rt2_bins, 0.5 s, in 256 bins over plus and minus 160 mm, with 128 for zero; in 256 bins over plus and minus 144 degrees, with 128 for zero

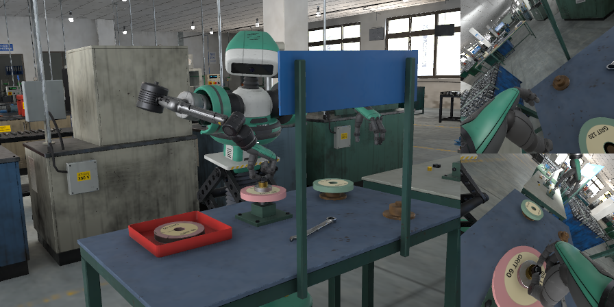R 446 -253 127, 0 -1 -100, 20 98 -1, 6, tips 19 32 106, 18 62 108, 6 43 64, -10 41 57, -22 41 52. L 502 192 218, 1 -1 -100, -100 0 -1, 78, tips 15 0 124, 24 -93 126, 6 -94 126, -10 -40 66, -21 -39 59. Base. Camera 1604 -1161 475, -82 55 -17, 56 82 -4

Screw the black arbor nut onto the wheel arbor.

0 128 129 128 128 128 89 255 128 128 128 128 128 128 128 129 127 128 130 126 128 129 127 128 128 128 128 128 128 47 128 128 128 128 128 128 128 128 128 128 128 128 128 128 128 128 128 128
